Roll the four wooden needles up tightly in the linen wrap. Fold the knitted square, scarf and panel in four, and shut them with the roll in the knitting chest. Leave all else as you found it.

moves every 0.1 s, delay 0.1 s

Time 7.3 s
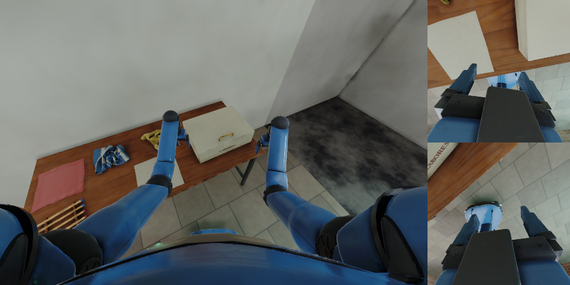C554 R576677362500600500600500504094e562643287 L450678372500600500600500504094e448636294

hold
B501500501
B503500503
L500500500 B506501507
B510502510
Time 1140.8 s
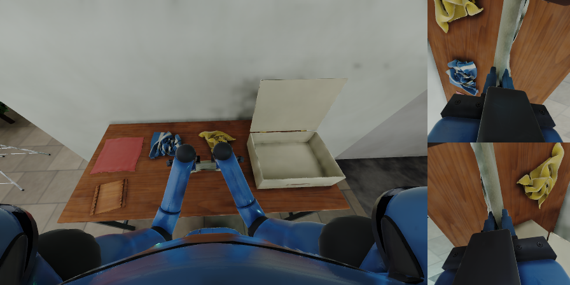C554 R509672341499595531495469595017e544652261 L473672339498595531505532405014e451653253

L500499499
hold
hold
hold
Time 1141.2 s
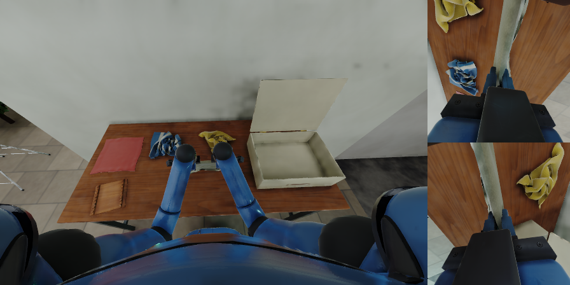C554 R509672341499595531495469595017e544652261 L473672339498595531506532405014e451653253

hold
hold
hold
hold
hold
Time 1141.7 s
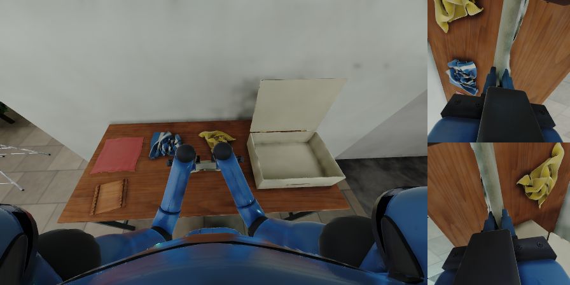C554 R509672341499595531495469595017e544652261 L473672339498595531506531405014e451653253

hold
hold
hold
hold
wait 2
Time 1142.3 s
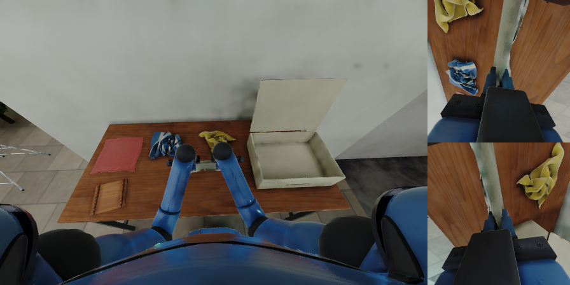C554 R509672341499595531495469595017e544652261 L473672339498595531506531405014e451653253

hold
hold
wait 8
R500497503 L500498503
R499495506501500501500 L500496506501501500500
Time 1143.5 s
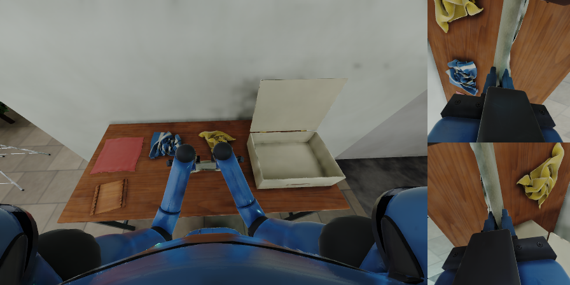C554 R509672341499595531495469595017e544652261 L473672339498595531506532405014e451653253

R499494509502499501500 L500494509502500500500
R499492512503499500500 L500492512503500500500
R499490515504500500500 L500490514503501500500
R499489516504500500500 L499489515504501500500
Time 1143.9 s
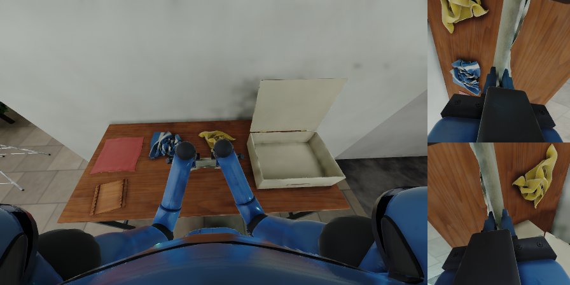C554 R508669345499594533495467594017e543652264 L472669343498594534506534406014e452653256

R499489516504500500500 L499489516504500500500
R499488516504500501500 L499488516504500501500
R499488516504500501500 L500488516504501501500
R499489516505500500500 L500489516504501500500
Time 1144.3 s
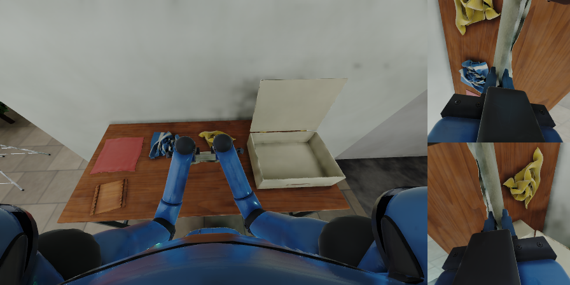C554 R508664353498592539495461592017e541650269 L472664351497592540505540409014e454651262

R499489516505500500500 L499489515504501500500
R499488516504500500500 L499489515504501500500
R499488516504499500500 L500489515504500500500
R499489516504500500500 L500489516503500500500
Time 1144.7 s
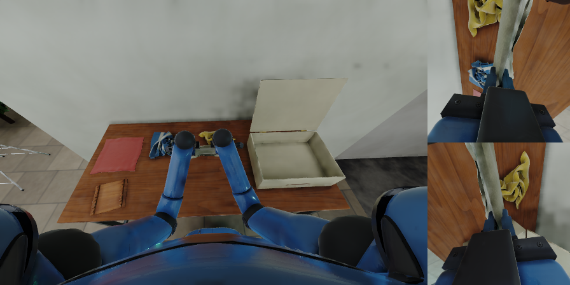C554 R508659360498589545495455589016e539648273 L472659358498589546505546411014e454650267

R499489516504500501500 L499488516503501501500
R499489516504500501500 L499488515504501501500
R499489514504500500500 L500490514504500500500
R499490512504500500500 L500491512503500500500
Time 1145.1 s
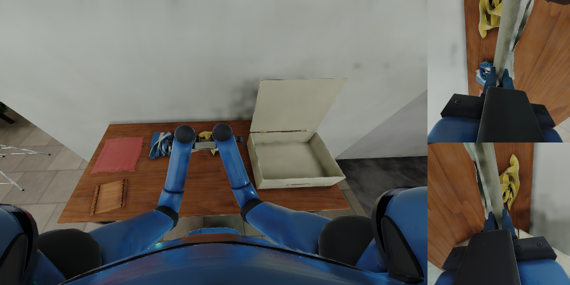C554 R507655366498587549496451587017e538647276 L471655364497587550505550413014e455648270

R499493510 L500492509502501500500
R499495507502499500500 L500495507502501500500
L500497504
R500498501
